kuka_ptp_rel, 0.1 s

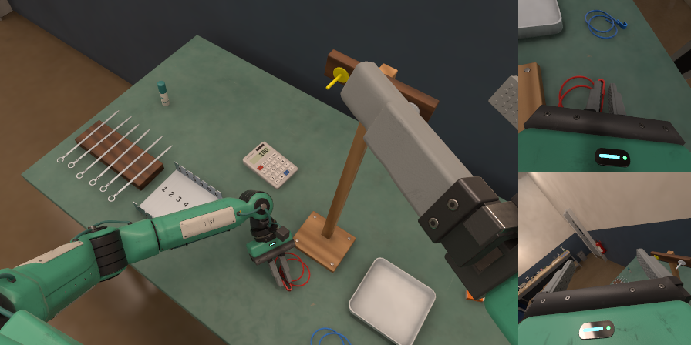R joints 106 38 -25 126 -96 79 70, 354 -96 907, 61 79 -7, 72 -59 -37, 110. L joints 32 17 -50 67 -94 81 -97, 509 26 29, -40 -65 -64, -85 53 0, 14. Torso joints 771. Camera 169 -83 1070, 47 26 -84, 51 -86 2

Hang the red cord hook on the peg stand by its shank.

L: PTP_REL {A1 -0.02, A2 -0.12, A3 -0.06, A4 -0.12, A5 -0.05, A6 -0.10, A7 -0.03}
